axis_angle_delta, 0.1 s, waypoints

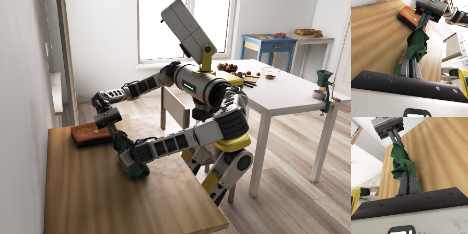R 428 -57 118, -4 87 -49, 94 -14 -32, 4. L 427 98 119, -1 -87 -49, -93 -17 32, 5. Base. Camera 743 1041 710, -44 -80 -41, -88 47 3

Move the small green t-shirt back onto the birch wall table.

right position: 2.2 -0.1 -2.0; rotation: -0.12 0.88 -0.47 5.8; gripper: 0.0
left position: 2.2 -0.1 -2.0; rotation: 0.12 0.90 0.42 5.8; gripper: 0.3
base: 0.0 0.0 0.0
